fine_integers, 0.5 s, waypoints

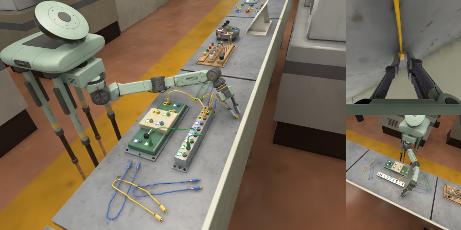R 977 235 34, 60 -25 -76, 64 72 28, 18. Base. Camera 1175 -826 893, -39 67 -63, 90 43 -9
97739,23453,3378,9752,22276,215,1788,0,0,0

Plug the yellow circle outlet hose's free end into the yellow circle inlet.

97920,23539,2578,9754,22267,239,1785,8,23,1
